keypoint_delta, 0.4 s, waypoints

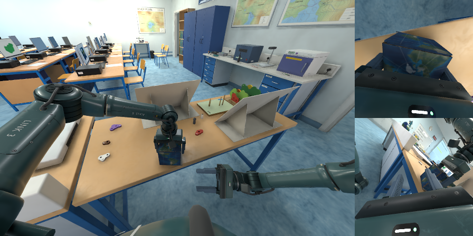R 86 467 224, -100 1 3, 1 -80 59, 58. L -34 465 363, 0 100 -1, -100 0 4, 110. Base. Camera 522, 0 60 80, 100 0 0

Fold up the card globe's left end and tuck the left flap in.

R510511486500500491499499505 L500481501500500500500500499
